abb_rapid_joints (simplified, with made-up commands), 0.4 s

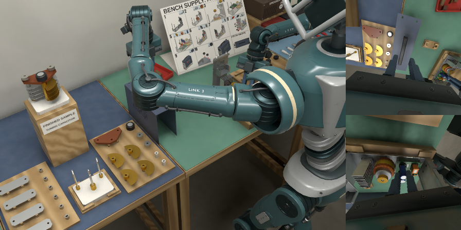R joints 78 33 -88 114 -91 72 -31, 354 -18 88, -13 34 -93, -94 -35 0, 16. L joints 100 54 -85 86 95 -103 32, 502 330 242, 0 0 -100, 0 -100 0, 30. Torso joints 442. Base. Camera -459 839 1001, 63 -40 -67, -57 -82 -4
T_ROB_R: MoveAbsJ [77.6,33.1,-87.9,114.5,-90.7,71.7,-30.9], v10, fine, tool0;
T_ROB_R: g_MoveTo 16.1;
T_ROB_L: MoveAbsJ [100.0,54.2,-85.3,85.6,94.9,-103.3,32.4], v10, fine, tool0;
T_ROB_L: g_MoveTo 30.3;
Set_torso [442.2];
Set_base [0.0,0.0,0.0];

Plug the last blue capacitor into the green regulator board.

T_ROB_R: MoveAbsJ [77.2,33.0,-88.2,114.1,-91.2,71.4,-31.1], v10, fine, tool0;
T_ROB_R: g_MoveTo 0.0;
T_ROB_L: MoveAbsJ [100.0,54.1,-85.3,85.5,94.9,-103.3,32.4], v10, fine, tool0;
